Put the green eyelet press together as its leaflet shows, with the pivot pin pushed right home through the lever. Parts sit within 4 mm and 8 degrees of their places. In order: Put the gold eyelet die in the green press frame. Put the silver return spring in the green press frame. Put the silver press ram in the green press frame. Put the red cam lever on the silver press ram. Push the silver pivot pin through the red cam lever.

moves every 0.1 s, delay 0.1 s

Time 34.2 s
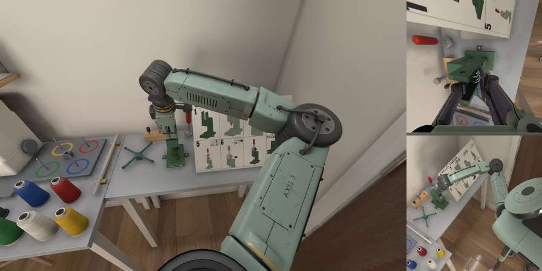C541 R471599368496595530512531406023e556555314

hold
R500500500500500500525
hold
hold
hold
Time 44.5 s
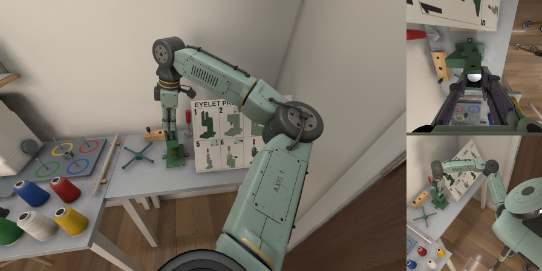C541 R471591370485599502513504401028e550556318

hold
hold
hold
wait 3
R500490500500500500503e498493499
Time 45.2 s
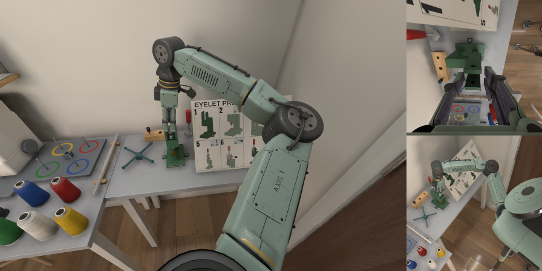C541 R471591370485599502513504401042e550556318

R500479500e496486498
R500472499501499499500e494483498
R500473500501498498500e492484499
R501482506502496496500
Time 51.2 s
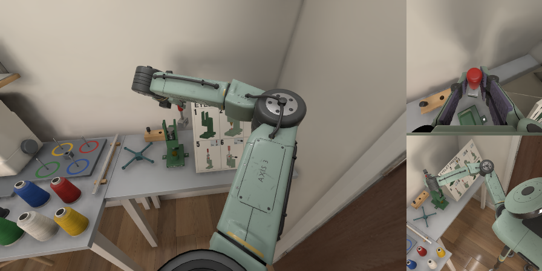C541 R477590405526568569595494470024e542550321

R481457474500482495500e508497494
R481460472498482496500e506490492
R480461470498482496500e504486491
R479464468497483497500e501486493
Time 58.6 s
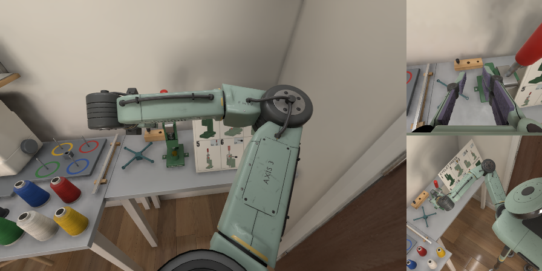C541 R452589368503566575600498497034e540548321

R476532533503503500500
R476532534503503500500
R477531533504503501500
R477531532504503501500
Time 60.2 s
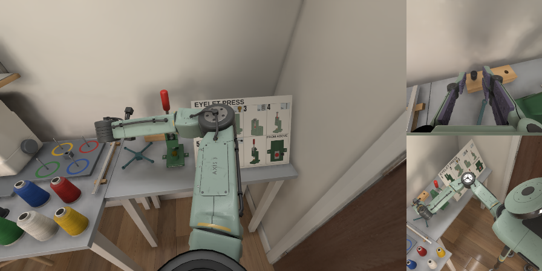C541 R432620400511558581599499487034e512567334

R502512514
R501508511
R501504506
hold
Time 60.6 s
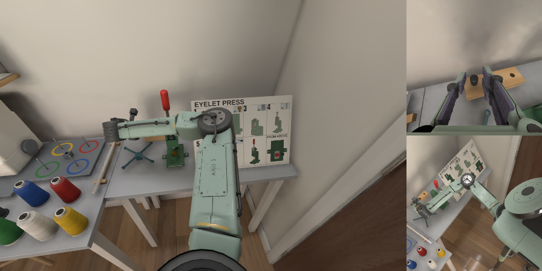C541 R433625406511558581599500487034e512570335

hold
hold
R500500500500500500476
hold
hold
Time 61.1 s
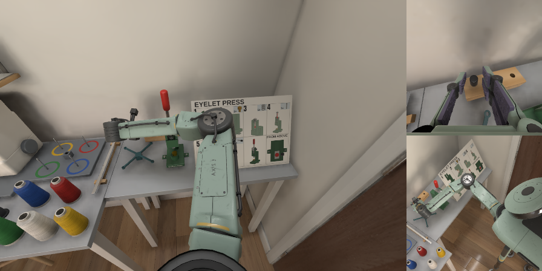C541 R433625406511557581599500487033e512570335

hold
hold
hold
hold
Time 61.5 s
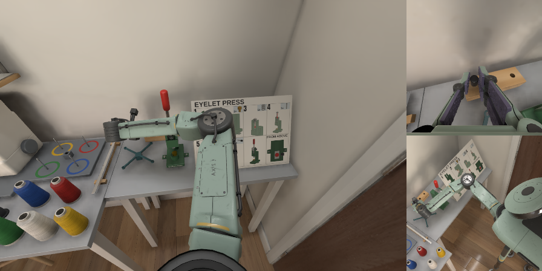C541 R433625406511557581599500487017e512570335

hold
R500491500500500500504
R500481500
R500474499
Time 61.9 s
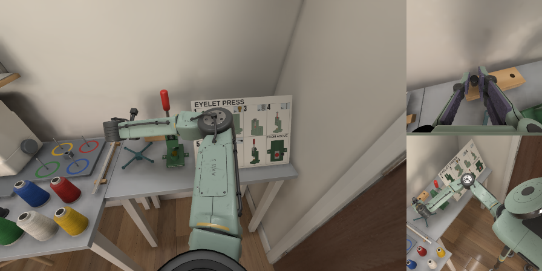C541 R433624406511557581599500487017e512570335

R502472499499500501500
R507469499498503505500
R514465497496505509500e516484495
R518460496494506512500e521482493
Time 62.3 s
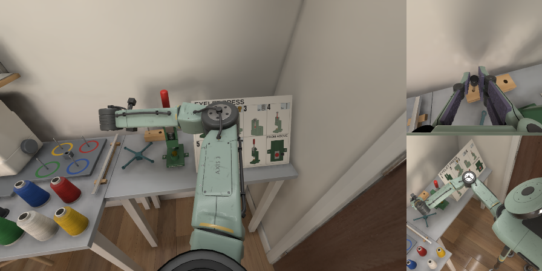C541 R434612406510559580599504485017e515564333

R521456495493507514500e525483491
R521455495493508514500
R521455495493508514500
R522455495493508515500
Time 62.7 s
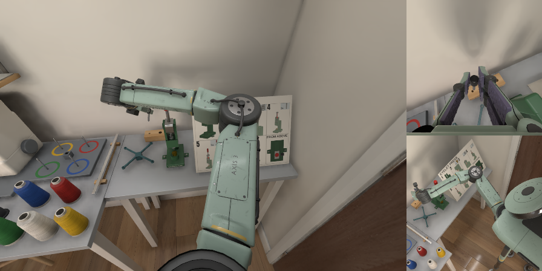C541 R442593404505568573594521474017e525557330

R524459495494508515500
R526462494494507516500
R527467492494506516500e525497489
R530473490494506516500e529500487
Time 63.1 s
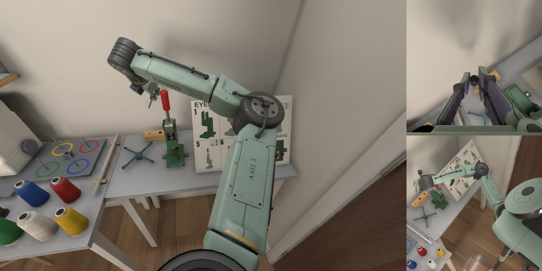C541 R453575401496575566584539461017e535555326

R531478489495505516500e532507486
R535485488496504517500e536515484
R537491487496503517500e539522481
R539499485497503517500
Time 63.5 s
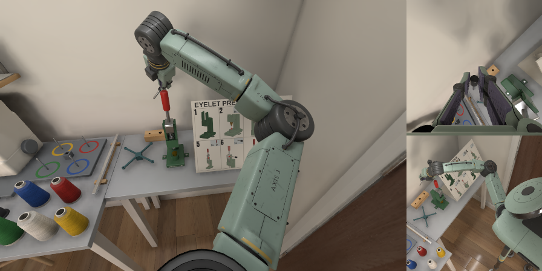C541 R466565396482577561569554452017e549558320

R540505484498502518500
R539511483498501518500
R537514482498501518500
R534518481498501518500e529549467
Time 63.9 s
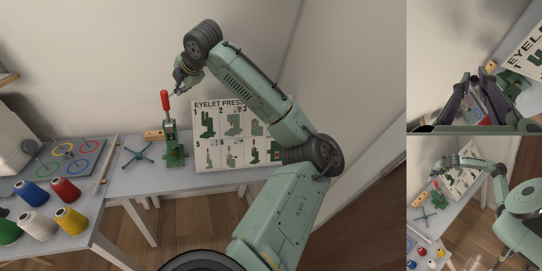C541 R483566389464572560551569448017e566574309

R528521481498501517500
R522526480498501517500
R515530479498501517500
R508535479498502517500
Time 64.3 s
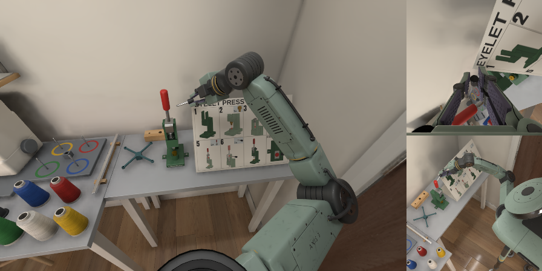C541 R495573382449563559532578446017e576596295

R502535480498501515500e495557466
R500528484499500512500e493544471
R499519489499500508500
R499510494
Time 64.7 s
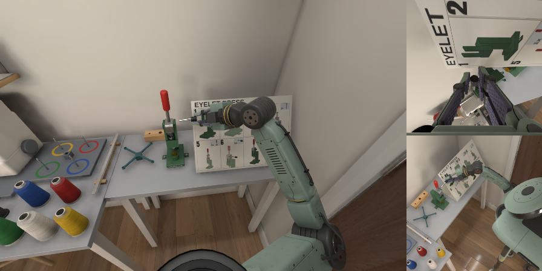C541 R498589372435548559510582444017e574621280

hold
hold
hold
hold
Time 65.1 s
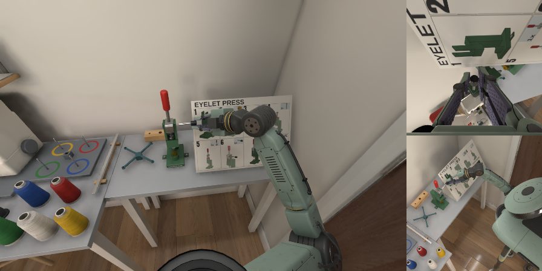C541 R498591370434547559508582443017e574624278

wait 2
R498502503
R497504506
R497504506
R497503504
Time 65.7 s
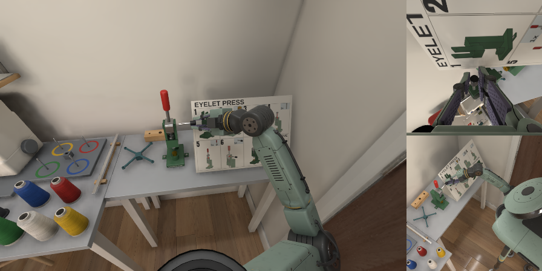C541 R497592372434547559508582443017e573624279

R496501501
R494500500
R494500499
R494500499
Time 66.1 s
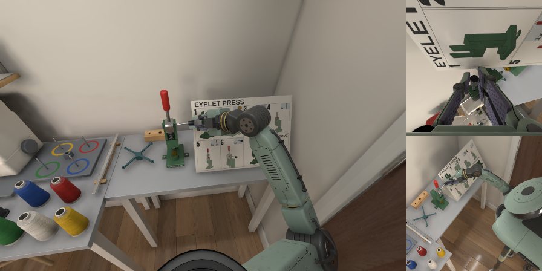C541 R495593373434547559508582443017e572624280

R495500499
R494500499
R490500499
R486500498
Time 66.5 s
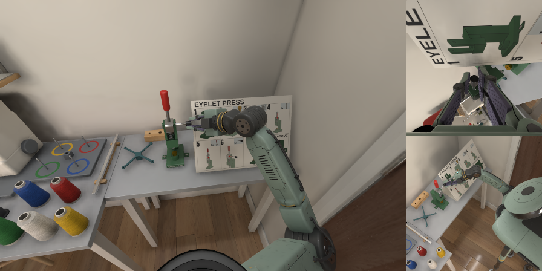C541 R492593372434547559508582443017e572624281

R486500498
R488500499
R490500499
R491500499
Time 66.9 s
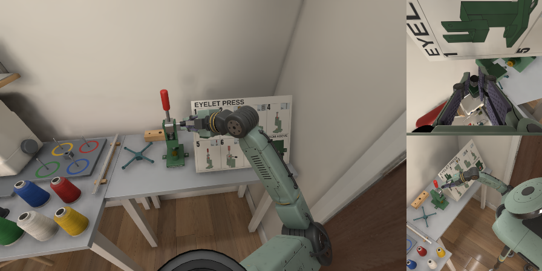C541 R487593371434547559508582443017e571624284

R493500499
R495500499
R496500499
R497500500
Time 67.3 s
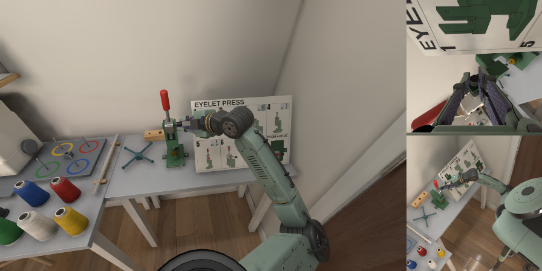C541 R484593371434547559508582443017e570624285

hold
hold
R499500500500500500513
hold
hold
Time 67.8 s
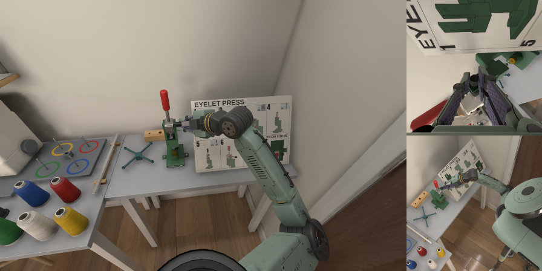C541 R484593371434547559508582443018e570624285

hold
hold
hold
R504498498
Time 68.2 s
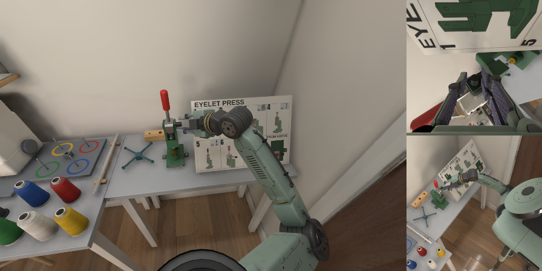C541 R483593371434547559508582443030e570624285

R511495494e506498492
R518490489e510497487
R524486483e512496483
R524486483e511496483
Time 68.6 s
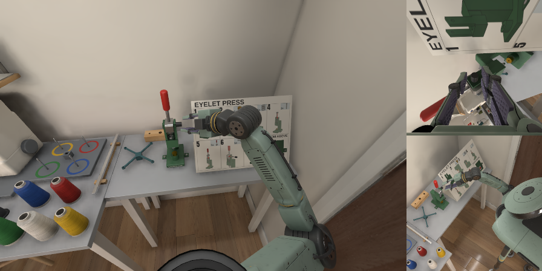C541 R488591368434547559508582443030e572623282

R518490488500500500500
R510494493
R504497497
hold
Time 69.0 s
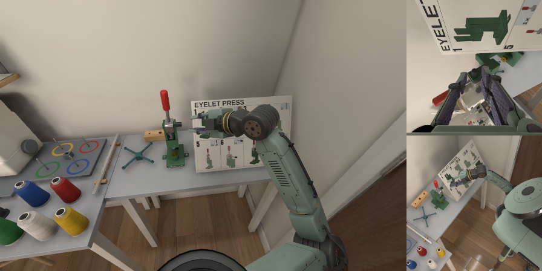C541 R496586362434547559507582443030e575622277

hold
hold
hold
hold
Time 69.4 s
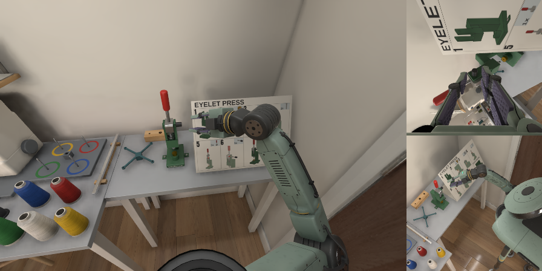C541 R496586362434547559507582443030e575622277

hold
hold
hold
hold
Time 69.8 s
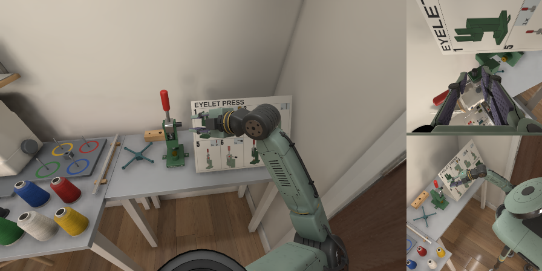C541 R496586362434547559507582443030e575622277

done
